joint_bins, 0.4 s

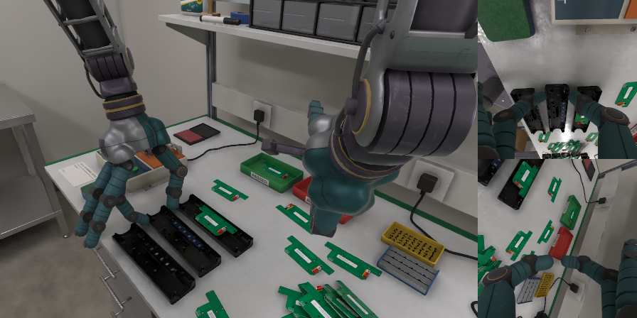R joints 30 39 -25 131 136 48 -173, 558 -542 185, 70 -6 -71, 70 -17 70, 15, tips 0 -23 208, 37 157 213, 0 20 210, -37 166 205. L joints -39 85 -35 77 50 47 122, 646 -182 37, -18 -22 -96, 69 -72 4, 52, tips 0 41 232, 37 -164 206, 0 -39 234, -37 -164 206. Torso joints 231. Camera 63 -379 524, 86 0 -50, 2 -100 3

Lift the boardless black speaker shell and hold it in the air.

128 128 128 128 128 128 128 19 128 128 128 128 129 127 128 128 128 128 128 127 134 129 125 121 125 133 127 64 128 128 128 128 128 128 128 128 128 128 128 128 128
